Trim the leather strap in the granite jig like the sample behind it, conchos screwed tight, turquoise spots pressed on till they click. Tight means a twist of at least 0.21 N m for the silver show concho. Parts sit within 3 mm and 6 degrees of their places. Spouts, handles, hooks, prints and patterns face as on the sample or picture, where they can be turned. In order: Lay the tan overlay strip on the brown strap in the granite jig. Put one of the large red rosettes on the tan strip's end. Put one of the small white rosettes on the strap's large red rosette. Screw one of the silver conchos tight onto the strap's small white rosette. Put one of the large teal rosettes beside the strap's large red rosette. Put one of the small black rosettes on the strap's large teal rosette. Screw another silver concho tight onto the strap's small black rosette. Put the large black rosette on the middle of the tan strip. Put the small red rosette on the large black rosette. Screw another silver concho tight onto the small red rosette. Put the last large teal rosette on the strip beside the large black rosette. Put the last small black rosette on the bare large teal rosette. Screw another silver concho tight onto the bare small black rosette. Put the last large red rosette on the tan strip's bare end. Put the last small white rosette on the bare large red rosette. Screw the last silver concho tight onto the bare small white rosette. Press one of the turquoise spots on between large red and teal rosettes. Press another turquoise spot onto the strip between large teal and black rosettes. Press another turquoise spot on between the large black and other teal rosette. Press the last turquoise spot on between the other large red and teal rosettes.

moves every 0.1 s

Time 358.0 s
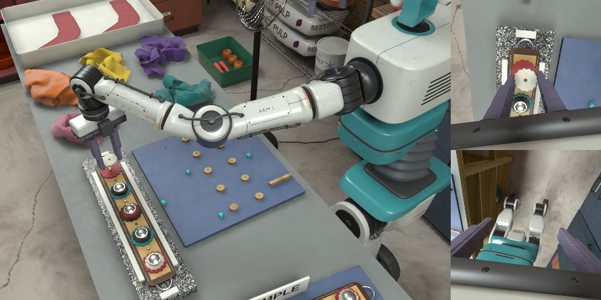C545 R583665571506595469584512553128e652618583 L422715450501600501574499567042e493662429

L494508499
hold
hold
hold
hold
L500504499
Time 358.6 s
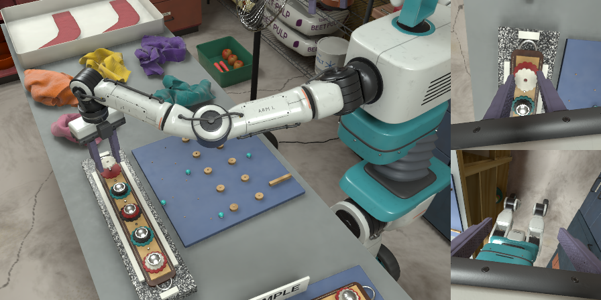C545 R583665571506595469584512553128e652618583 L421716449500600500574500567042e493663429

L500508499500499500500
L500510500
L500509501
L500507500
L500506500
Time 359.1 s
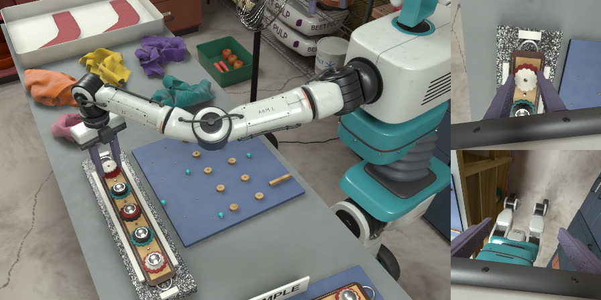C545 R583665571506595469584512553128e652618583 L421721449500600500574500568042e493664429

hold
L500501500500500500511
L500500500
hold
hold
